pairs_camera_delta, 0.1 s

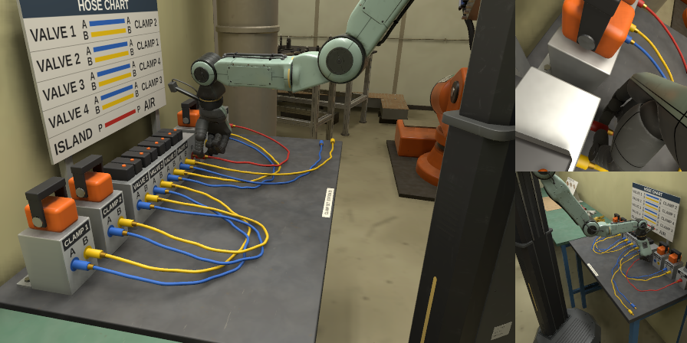R -156 -33 1158, -23 97 2, 33 6 94, 0, tips 23 44 128, 25 71 130, 8 54 75, -14 52 67. Base. Camera 462, 0 -92 -39

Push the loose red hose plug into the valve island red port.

position x=-1 y=+0 z=+0 thumb thumb_x=+3 thumb_y=+15 thumb_z=-8 index index_x=+3 index_y=-15 index_z=-9 middle middle_x=+0 middle_y=+0 middle_z=+1 ring ring_x=+0 ring_y=-1 ring_z=+0 | base forward=+0 left=+0 turn_left=+0.0
